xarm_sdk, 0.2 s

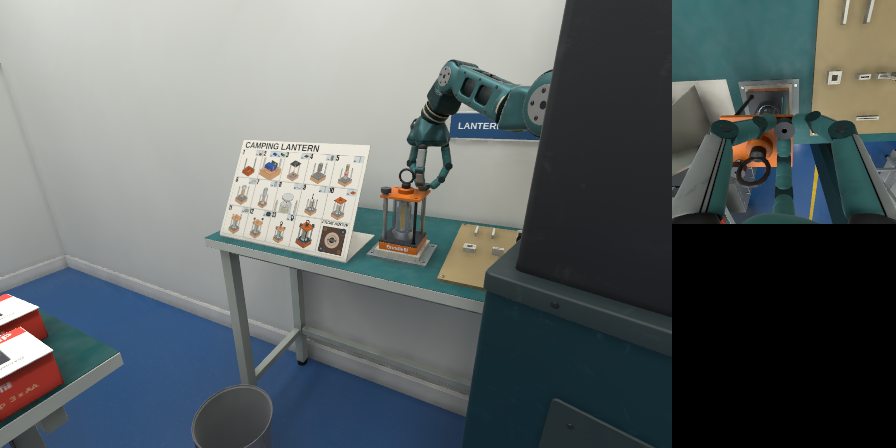R 313 445 170, 0 0 -100, -28 -96 0, 23, tips 0 -19 152, 17 10 152, -18 10 152. Base. Camera -408 41 370, 66 66 -35, 70 -72 -2
arm.set_servo_cartesian([313.3, 445.5, 170.4, 180.0, 0.2, -16.0])
arm.set_gripper_position(134)
arm.move_thumb(0.0, -19.4, 152.3)
arm.move_index(17.5, 10.1, 152.1)
arm.move_middle(-17.6, 10.2, 152.2)
base.move(0.0, 0.0, 0.0)

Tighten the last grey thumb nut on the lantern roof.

arm.set_servo_cartesian([312.8, 444.8, 179.0, 180.0, 0.2, -16.1])
arm.set_gripper_position(151)
arm.move_thumb(0.0, -21.9, 151.3)
arm.move_index(18.9, 11.1, 151.1)
arm.move_middle(-19.1, 11.2, 151.2)
